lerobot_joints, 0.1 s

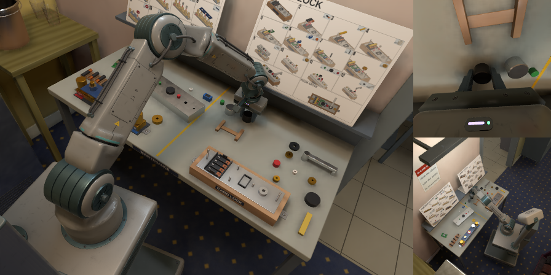R joints 5 49 -35 86 43 44 -43, 632 -280 20, 23 -6 -97, 23 97 0, 39. Torso joints 486. Base. Camera -171 -319 745, 65 15 -75, 34 -94 11
{"j1.pos": 5.2, "j2.pos": 49.3, "j3.pos": -34.8, "j4.pos": 85.8, "j5.pos": 43.3, "j6.pos": 44.2, "j7.pos": -43.1, "grip.pos": 35, "t1.pos": 486.4, "forward.pos": 0.0, "left.pos": 0.0, "turn_left.pos": 0.0}

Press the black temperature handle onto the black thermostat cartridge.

{"j1.pos": 4.0, "j2.pos": 48.4, "j3.pos": -36.6, "j4.pos": 86.4, "j5.pos": 43.8, "j6.pos": 45.3, "j7.pos": -43.5, "grip.pos": 26, "t1.pos": 486.9, "forward.pos": 0.0, "left.pos": 0.0, "turn_left.pos": 0.0}
